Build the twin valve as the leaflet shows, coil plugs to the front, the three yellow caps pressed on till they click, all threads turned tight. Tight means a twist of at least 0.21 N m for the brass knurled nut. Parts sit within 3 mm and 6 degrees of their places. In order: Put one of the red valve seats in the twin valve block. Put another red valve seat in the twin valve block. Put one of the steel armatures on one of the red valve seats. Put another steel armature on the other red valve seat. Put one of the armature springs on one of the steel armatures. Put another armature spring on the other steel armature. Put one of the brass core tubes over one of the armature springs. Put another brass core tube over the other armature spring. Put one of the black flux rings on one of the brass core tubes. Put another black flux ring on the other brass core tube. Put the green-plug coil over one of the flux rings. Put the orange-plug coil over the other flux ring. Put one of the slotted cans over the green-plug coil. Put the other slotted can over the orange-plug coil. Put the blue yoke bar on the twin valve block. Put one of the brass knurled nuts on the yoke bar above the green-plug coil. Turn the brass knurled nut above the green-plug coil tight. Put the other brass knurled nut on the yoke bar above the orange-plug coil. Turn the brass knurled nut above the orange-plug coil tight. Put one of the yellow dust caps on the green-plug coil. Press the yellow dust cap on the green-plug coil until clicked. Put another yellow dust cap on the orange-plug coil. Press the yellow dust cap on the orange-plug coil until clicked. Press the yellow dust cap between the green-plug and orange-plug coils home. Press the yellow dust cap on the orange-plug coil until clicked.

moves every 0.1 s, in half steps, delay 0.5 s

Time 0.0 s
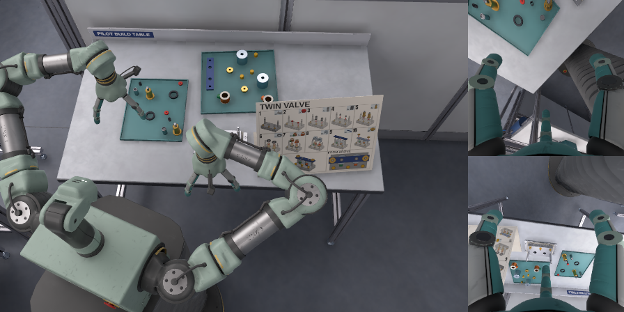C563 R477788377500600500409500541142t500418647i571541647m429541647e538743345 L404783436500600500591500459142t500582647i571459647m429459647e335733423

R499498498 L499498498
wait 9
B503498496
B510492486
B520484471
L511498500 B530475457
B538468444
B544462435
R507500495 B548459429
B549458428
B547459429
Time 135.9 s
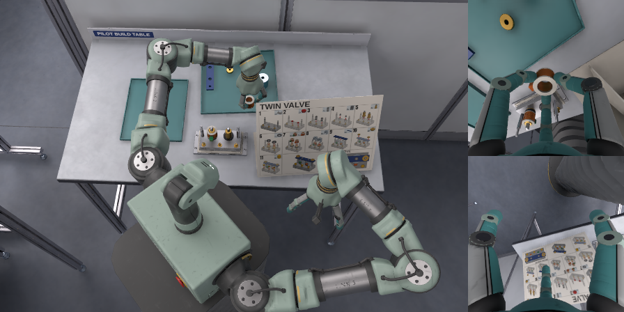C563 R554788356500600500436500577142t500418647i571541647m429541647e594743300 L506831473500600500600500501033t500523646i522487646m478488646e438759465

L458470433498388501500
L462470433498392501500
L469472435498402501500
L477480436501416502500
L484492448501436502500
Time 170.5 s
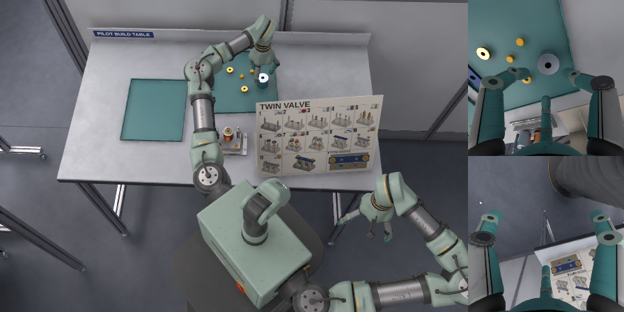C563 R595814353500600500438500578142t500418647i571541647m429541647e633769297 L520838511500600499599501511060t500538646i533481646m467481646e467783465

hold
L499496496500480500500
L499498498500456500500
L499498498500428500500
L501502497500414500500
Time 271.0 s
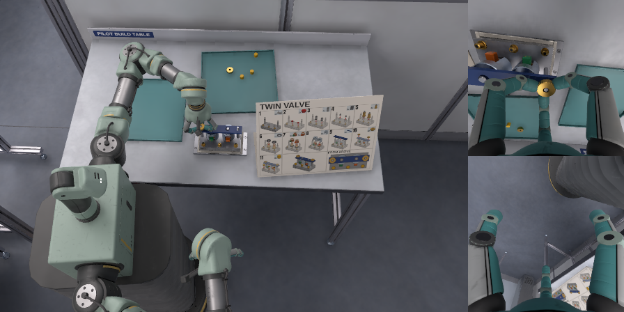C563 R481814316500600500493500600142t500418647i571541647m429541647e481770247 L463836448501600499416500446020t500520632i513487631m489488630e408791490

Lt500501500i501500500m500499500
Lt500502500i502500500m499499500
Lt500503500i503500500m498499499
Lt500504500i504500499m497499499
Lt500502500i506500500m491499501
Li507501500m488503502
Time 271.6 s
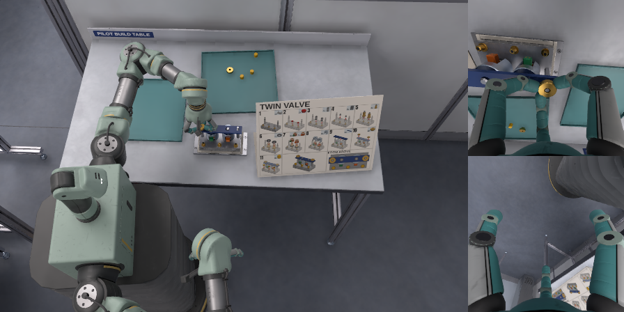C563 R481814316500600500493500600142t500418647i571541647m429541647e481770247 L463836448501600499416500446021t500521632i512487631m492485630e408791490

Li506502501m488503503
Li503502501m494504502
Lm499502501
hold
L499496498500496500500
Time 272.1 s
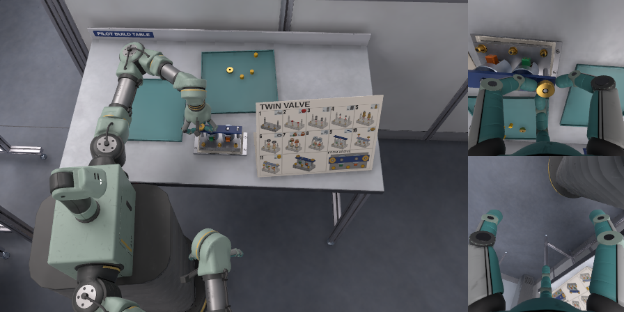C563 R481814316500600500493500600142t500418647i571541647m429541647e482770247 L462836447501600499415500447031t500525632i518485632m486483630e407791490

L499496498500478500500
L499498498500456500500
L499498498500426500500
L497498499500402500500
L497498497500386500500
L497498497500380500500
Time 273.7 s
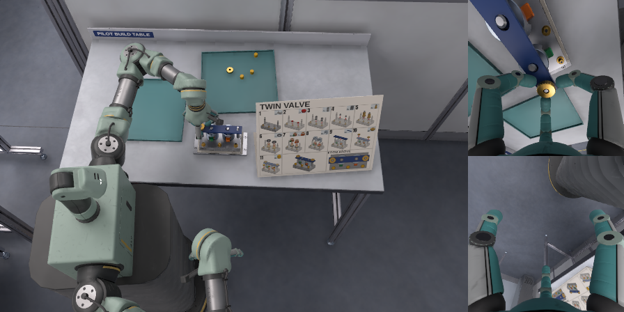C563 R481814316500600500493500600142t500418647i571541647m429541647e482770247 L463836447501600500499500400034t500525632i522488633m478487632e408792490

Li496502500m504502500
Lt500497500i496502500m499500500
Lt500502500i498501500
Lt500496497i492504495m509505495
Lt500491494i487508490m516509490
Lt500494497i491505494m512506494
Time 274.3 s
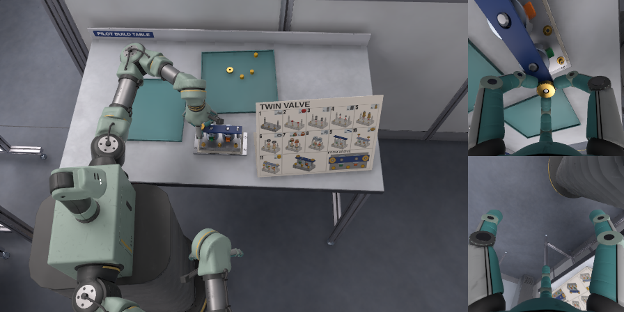C563 R481814316500600500493500600142t500418647i571541647m429541647e482770247 L463836447501600500500500400028t500521632i519489632m480488633e408792490

Lt500494497i489506493m514507492
L499496496500512500500t500492496i487507492m516507491
L499496496500526500500t500490494i485508489m518508488
L499496496500544500500t500489493i484509488m520509486
L499496496501556497500t500488492i482511486m523510484
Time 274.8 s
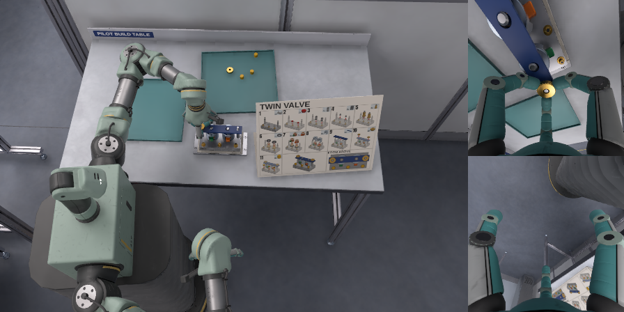C563 R481814316500600500493500600142t500418647i571541647m429541647e482770247 L463836448501600500500500400025t500520631i517491631m479490632e408792490

L499496498501558497500t500487492i482512485m524509483
L499496498499552498500i483514485m525507483
L499496498499544498500m526505483
L499496498499538498500
L501494497499528498500i485518485m527501483
hold
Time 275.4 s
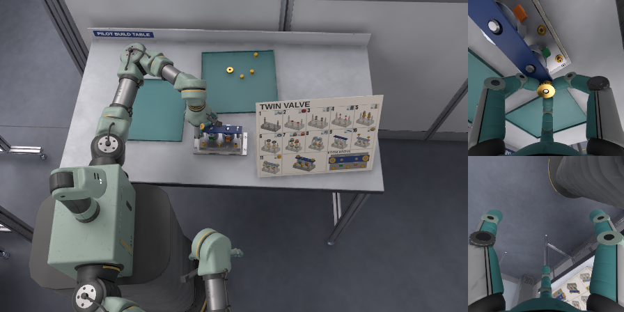C563 R481814316500600500493500600142t500418647i571541647m429541647e482770247 L463836447500600500480500402025t500519631i515488631m478493632e408792490

L501494497t500489493i486520485m527498483
hold
Li487521485m528496483
hold
Lt500492495i488516489m523498488
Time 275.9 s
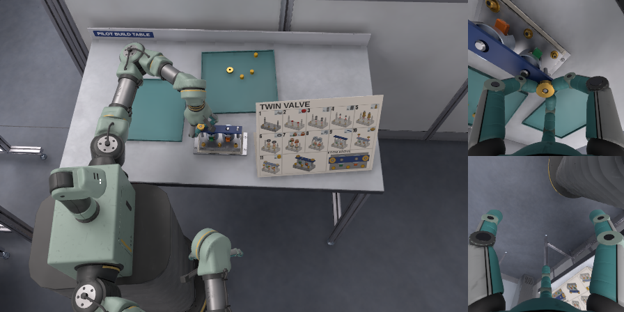C563 R481814316500600500493500600142t500418647i571541647m429541647e482770247 L462836448501600499457500410024t500518630i513485631m478497632e408791490

Lt500497498i495506497m507501497
Lt500501500i500500501m499500500
Lt500502500i502500500m498499500
Lt500503500i503499500m498498500
Lt500504499i504499499m497497499
Lt500505501i507500500m497495500
Li506502501m501492501
Lt500503502i505502501m502493501
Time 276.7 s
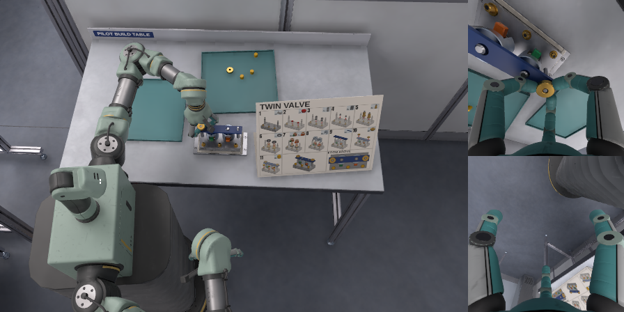C563 R481814316500600500493500600142t500418647i571541647m429541647e481770247 L463836447501600499454500411027t500520631i513484632m476498632e408791490

Li503502501m503495500
hold
Li502501501m501499500
Li502501501m500499500
Li503501501
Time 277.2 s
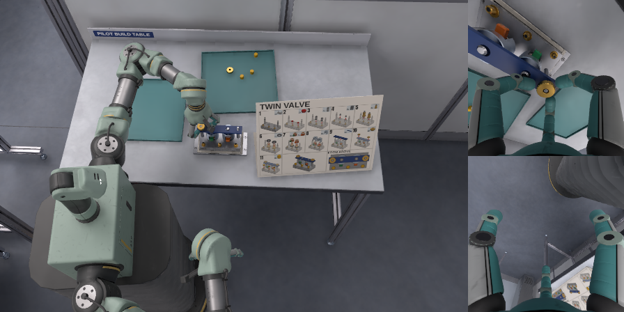C563 R481814316500600500493500600142t500418647i571541647m429541647e482770247 L463836447501600499454500411036t500526632i521485632m475491632e408791490

L499496498
L499484498
L500468506500498500500
L509456533500484500500
L518454566500466500500i499500500
L528468601501440502500
L535486626501420502500i499499500
L540502637501404502500
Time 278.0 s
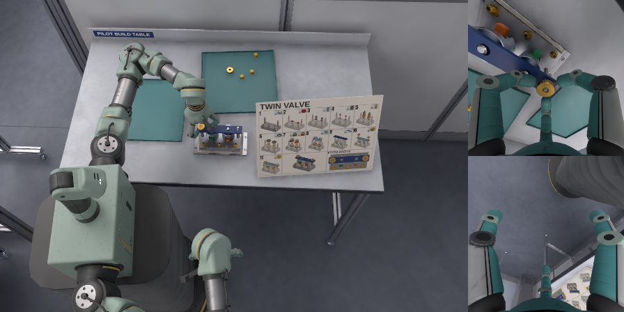C563 R481814316500600500493500600142t500418647i571541647m429541647e482770247 L463835448501600499454500411038t500527633i524487633m477487632e408791490

L540510637501394502500
L538514633503390501500
L536514628503388501500
L535514626503388501500
Re500500500 L535514624502388499500e533502495
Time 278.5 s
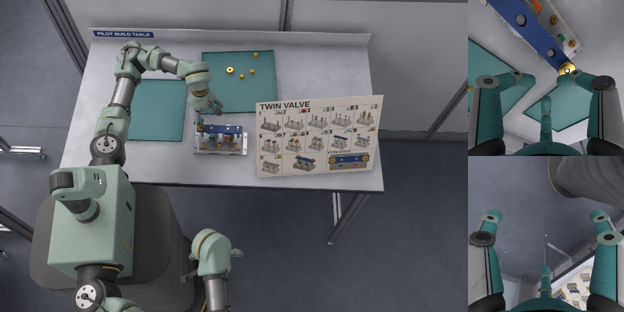C563 R481814316500600500493500600142t500418647i571541647m429541647e482770247 L467829462501600499481499402038t500527633i523487633m477487632e405790490

L535514624502388499500
L535512626502388499500
L538514631503390501500
L539516635503392501500
L539524629503404501500
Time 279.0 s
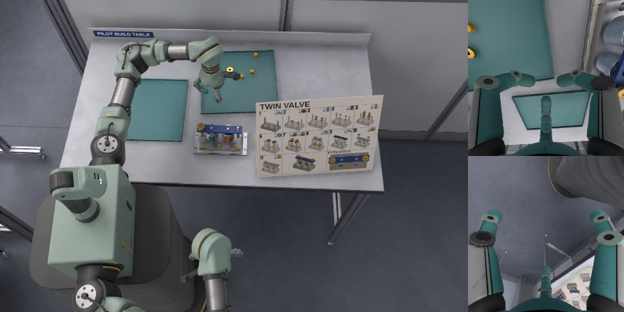C563 R481814316500600500493500600142t500418647i571541647m429541647e481770247 L475832487500600499550499413038t500527633i523486633m477487632e407791490

L535530620502416499500
L527540595502436499500
L518550572502454499500
L511552543503472501500e567504473
L505548524
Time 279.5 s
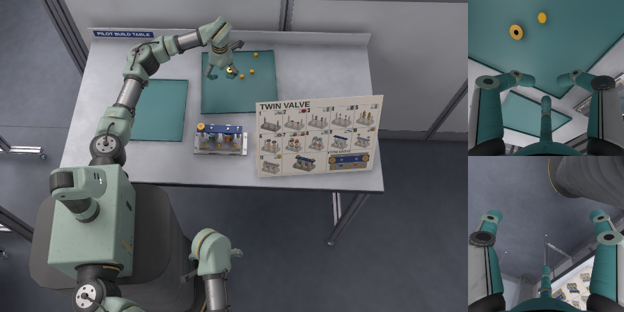C563 R481814316500600500493500600142t500418647i571541647m429541647e481770247 L481835509500600499592500461038t500527633i523486633m476487632e416791489

L501534508
hold
hold
hold
hold
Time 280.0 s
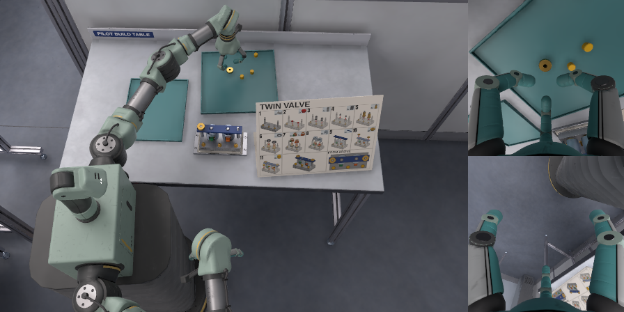C563 R481814316500600500493500600142t500418647i571541647m429541647e481770247 L487844528499600499600501504038t500527633i523486633m476487632e434792482

hold
hold
hold
L498494494
hold
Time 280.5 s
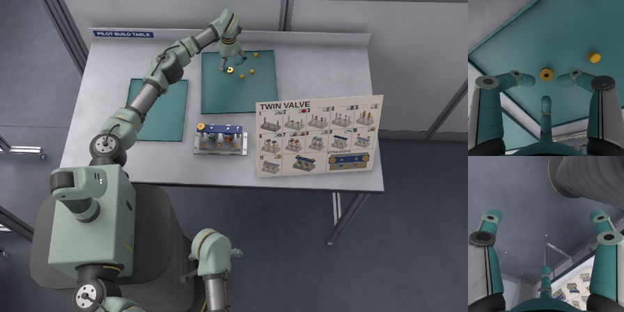C563 R481814316500600500493500600142t500418647i571541647m429541647e481770247 L487848529499600500600501505038t500527633i523486633m476487632e435793482

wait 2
L496510495
L497526497501500497500
L497544497
L497552497
L497548497
L497538497
L498522494
hold
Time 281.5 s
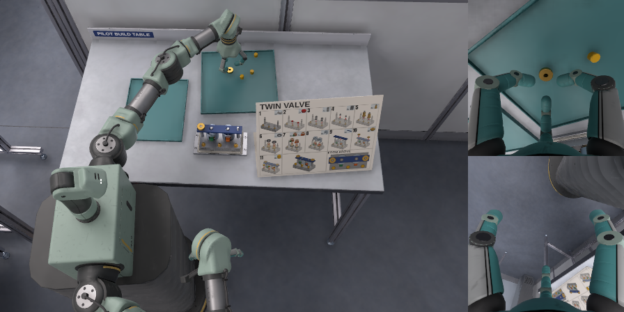C563 R481814316500600500493500600142t500418647i571541647m429541647e481770247 L487850529500600500600500505038t500527633i523486633m476487632e434795483

hold
L497498497
hold
hold
Lt500496500i496502500m504502500
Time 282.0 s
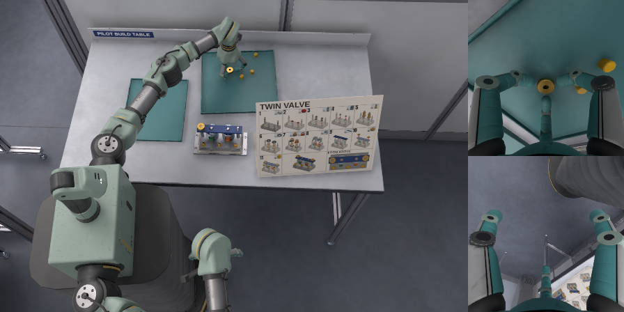C563 R481814316500600500493500600142t500418647i571541647m429541647e481770247 L487858529500600500600500505038t500527633i523486633m476487632e434798482

Lt500495500i495503500
Lm504502500
Lt500497500i495503500m504502500
Lt500497500i495503500m504502500
Lt500497500m504502500
Lt500502500i500500499m504502500
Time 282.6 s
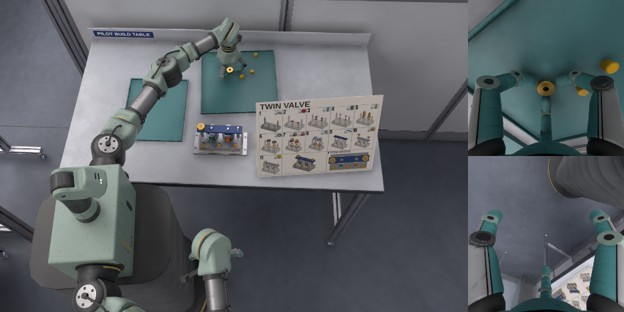C563 R481814316500600500493500600142t500418647i571541647m429541647e481770247 L487858529500600500600500505032t500524633i521488633m479488633e434798482

Lt500499498i496503497m503502498
Lt500494496i490506493m508505494
Lt500492495i488507492m509505493
L497494497i490506493
L496480495i491506494
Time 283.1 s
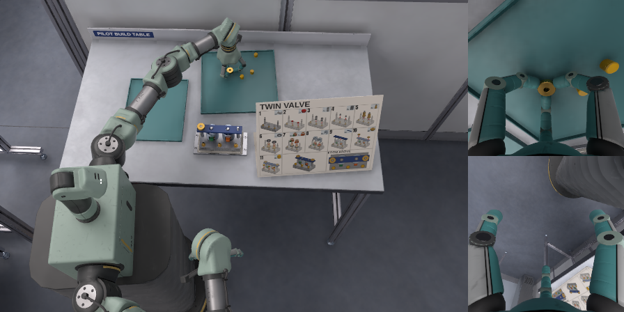C563 R481814316500600500493500600142t500418647i571541647m429541647e481770247 L487858529500600500600500505025t500521633i517490634m483490633e434798482

L497462493t500493497
L497438475500490500500
L496420452500474500500
L495414418500450500500
L492418389500428500500
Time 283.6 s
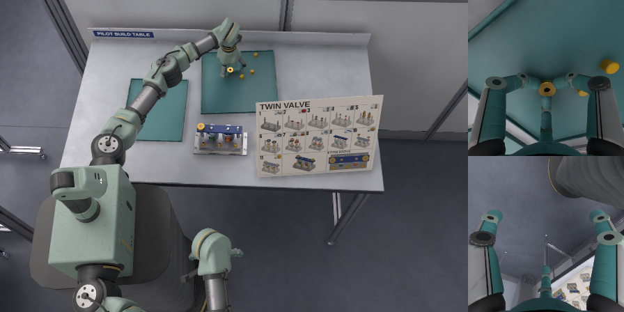C563 R481814316500600500493500600142t500418647i571541647m429541647e481770247 L487858529500600500600500505022t500521632i515491632m484491631e434798482

L493430369500410500500t500492495i490507493m510505494
L493444360498398501500t500491495i488507492m511506493
L495456364498392501500t500490494i487508491m512506492
L497466370498388501500
L500472377498388501500
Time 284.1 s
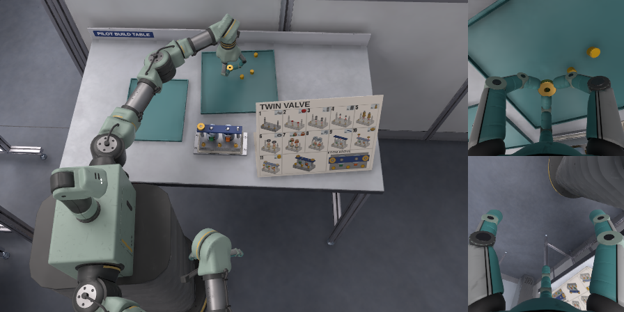C563 R481814316500600500493500600142t500418647i571541647m429541647e481770247 L487846520500600500597499524022t500521632i515491632m484491631e425794486

L501476385498388501500
L502476393498388501500
L505478399498388501500e521506494
L507478405498386501500e529498493
L506478407500386500500e529490493
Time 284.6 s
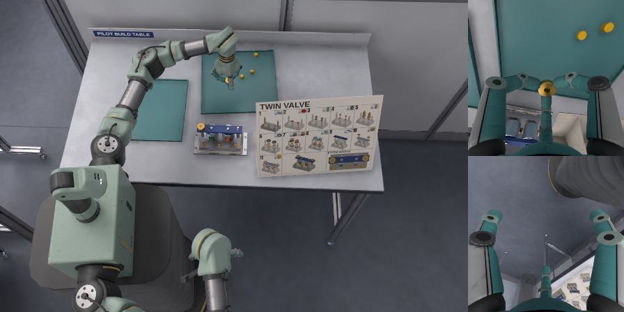C563 R481814316500600500493500600142t500418647i571541647m429541647e481770247 L487837496500600501561499579021t500520632i515491632m484491631e418794488

L507478411500386500500e533490491
L509476415500388500500e537488490
L511476416500388500500e540486488
L513476419500388500500e542484487
L515474420500388500500e547486483
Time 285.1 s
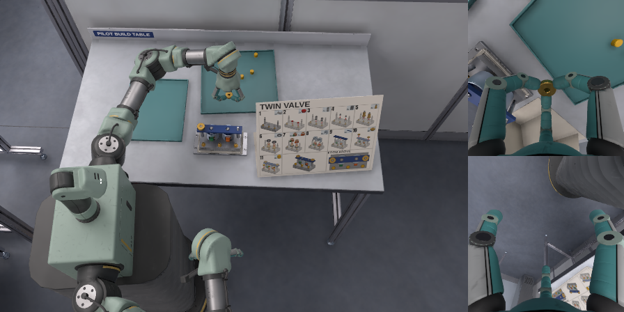C563 R481814316500600500493500600142t500418647i571541647m429541647e481769247 L488834477500600500493500600021t500520632i515491632m484491631e421795487

L518474422498388501500e553488481
L521472423499392498500e554492478
L522474426500398500500e559498476
L523480433500412500500
L523488444498428501500
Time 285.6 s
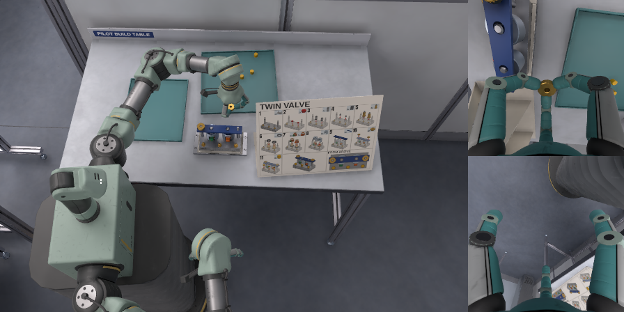C563 R481814316500600500493500600142t500418647i571541647m429541647e481770247 L490830462500600500429500571021t500520632i515491632m484491631e428792485

L516504459497452499500
L510516477499472498500
L502518488t500494497i492507495m508505495
hold
hold
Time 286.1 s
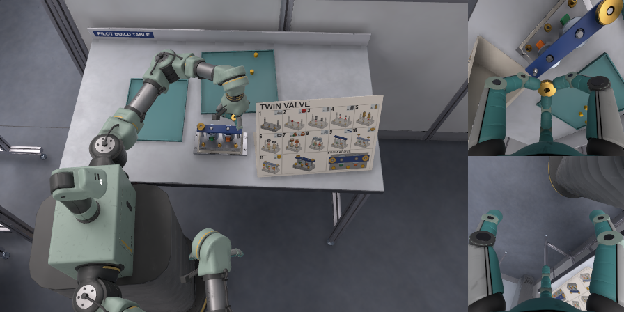C563 R481814316500600500493500600142t500418647i571541647m429541647e481770247 L494826450500600500402500520021t500520632i515491632m484491631e435791482

hold
hold
hold
hold
L497498499
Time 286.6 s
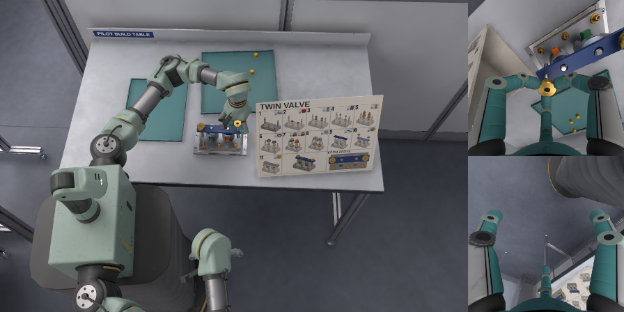C563 R481814316500600500493500600142t500418647i571541647m429541647e481770247 L496829446500600500400500503022t500521632i516492632m484492631e439794480

L498498501
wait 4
L499506496498500501500
L500512496
L500516496
L500514496498500501500
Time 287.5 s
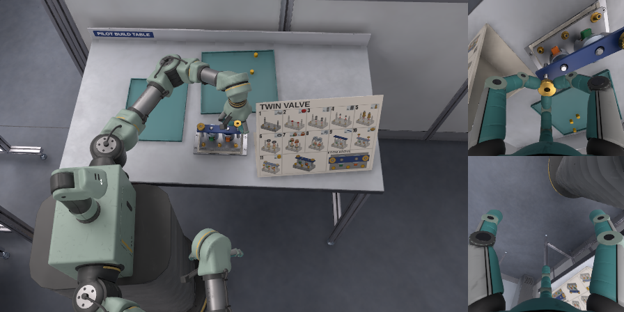C563 R481814316500600500493500600142t500418647i571541647m429541647e481770247 L496829447500600500400500503022t500521632i516492632m484492631e439794480

L499514496
L499516496
hold
hold
hold
hold
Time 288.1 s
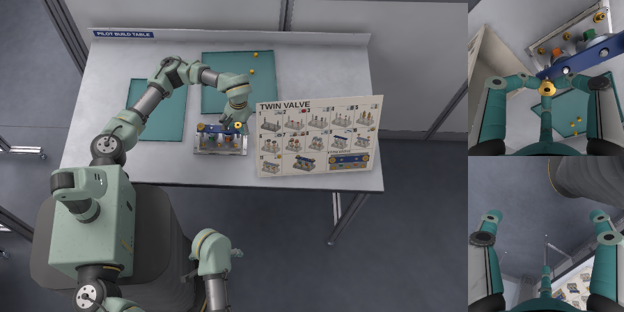C563 R481814316500600500493500600142t500418647i571541647m429541647e481770247 L497832446500600498400500503022t500521632i516492632m484492631e439796480

L499498498500526500500
L499498498500554500500
L499498496500592500500
L497498497500620500500
L497498497500638500500t500492496i490506494
L497498497500646500500t500493496i491506494
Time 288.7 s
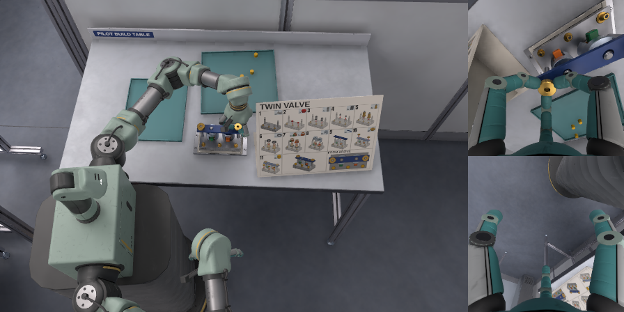C563 R481814316500600500493500600142t500418647i571541647m429541647e481770247 L497834446500600498400500503022t500521632i516492632m484492631e439797480

L497498497500650500500
L497498499500650500500t500492496i491507493
L496498500500652500500
L496498500499652498500t500493496i491507494
L497498499499652498500t500492496i490508493m509505495
